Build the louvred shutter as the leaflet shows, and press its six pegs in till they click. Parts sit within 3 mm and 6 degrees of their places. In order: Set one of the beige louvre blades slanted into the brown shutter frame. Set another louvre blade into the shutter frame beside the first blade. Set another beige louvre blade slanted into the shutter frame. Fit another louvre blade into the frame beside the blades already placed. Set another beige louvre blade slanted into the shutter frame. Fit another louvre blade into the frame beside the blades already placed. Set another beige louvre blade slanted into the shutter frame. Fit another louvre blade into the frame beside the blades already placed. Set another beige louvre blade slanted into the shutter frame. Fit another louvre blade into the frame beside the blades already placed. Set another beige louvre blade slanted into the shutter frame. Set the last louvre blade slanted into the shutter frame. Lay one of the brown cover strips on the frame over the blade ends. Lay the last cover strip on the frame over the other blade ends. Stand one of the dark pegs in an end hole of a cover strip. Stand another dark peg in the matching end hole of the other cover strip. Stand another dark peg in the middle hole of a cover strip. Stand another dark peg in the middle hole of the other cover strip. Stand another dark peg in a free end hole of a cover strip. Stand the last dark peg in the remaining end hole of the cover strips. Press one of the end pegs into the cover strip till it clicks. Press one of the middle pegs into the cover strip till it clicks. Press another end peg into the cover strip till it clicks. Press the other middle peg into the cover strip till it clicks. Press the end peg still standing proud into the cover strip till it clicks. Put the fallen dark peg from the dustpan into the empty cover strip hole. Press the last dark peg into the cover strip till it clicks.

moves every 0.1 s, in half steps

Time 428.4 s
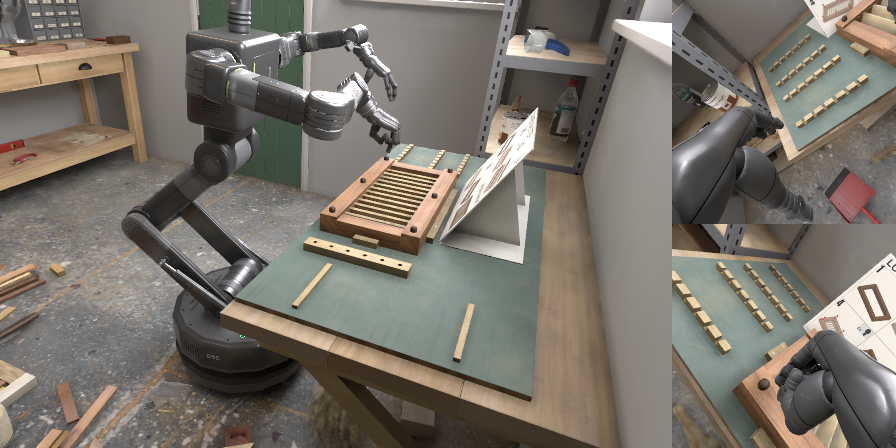C528 R543610590508600506600492504000t521544580i516554626m506543575r490540566l478539560e495566508 L539589675500600499409500541096t515513623i521395624m504394625r488394622l472396602e455556729

R465456418497492503500i501493498
R459466405499492504500i501492498
R459468403499492504500i501497499
R459468403497492503500
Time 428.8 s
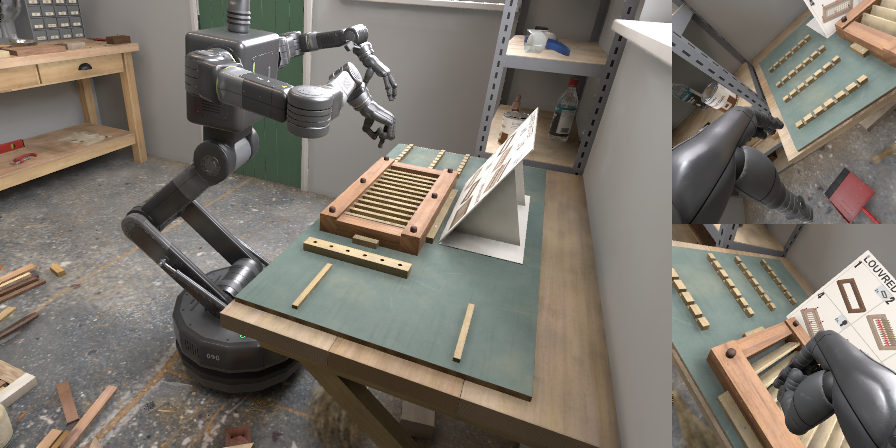C528 R535603572506600504599494509000t521544580i517547624m506543575r490540566l478539560e485561490 L539589675500600499409500541096t515513623i521395624m504394625r488394622l472396602e455555729

R459466403497490503500i500501500
R459468403496490505500
R459468403496492505500i499502501
R459466403499492504500i500502501
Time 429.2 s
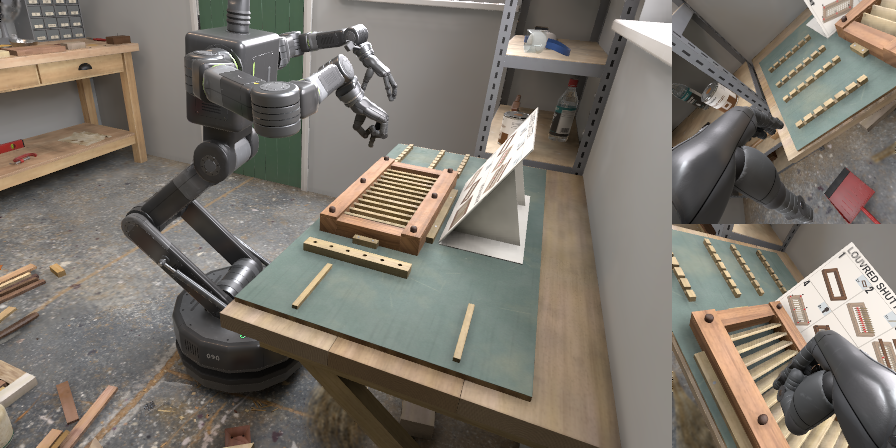C528 R527596552503600502599496516000t521544580i518546624m506543575r490540566l478539560e469556474 L539589675500600499409500541096t515513623i521395624m504394625r488394622l472396602e455555729

R459468405499490504500
R459468403497490503500i500501500
R459468403497492503500
R463470411499492504500
